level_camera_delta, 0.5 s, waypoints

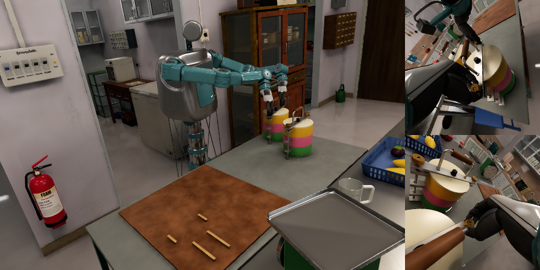R 334 517 1473, 0 100 0, -11 0 -99, 17, tips 12 31 124, 25 62 125, 6 62 125. L 450 516 1636, 0 100 -1, 12 1 99, 17, tips 18 -31 124, 24 -64 125, 6 -63 124. Base. Camera 714, -4 38 92, 99 11 0

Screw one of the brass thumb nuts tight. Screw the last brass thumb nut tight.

R500500498500447500507t499496500i500503500m500503500 L498500498501456500506t500503500i501497500m500497500 B500499500
